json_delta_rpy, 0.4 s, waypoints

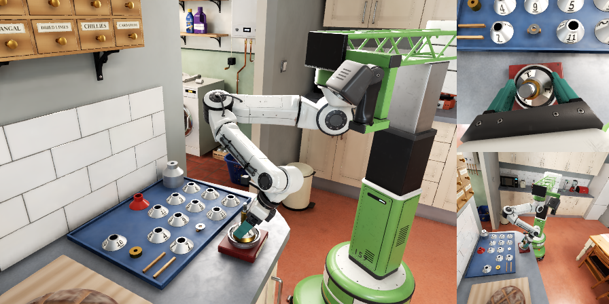R 661 -4 76, 36 -41 -84, -75 -67 0, 73. Base. Camera 1120 692 689, -46 -79 -40, -87 50 1

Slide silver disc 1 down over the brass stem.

{"arm": {"position": {"x": -0.4, "y": -0.2, "z": -12.7}, "rotation": {"roll": 0.1, "pitch": 0.0, "yaw": 0.0}, "grip": 0.94}, "base": {"forward": 0.4, "left": 0.4, "turn_left": 0.0}}
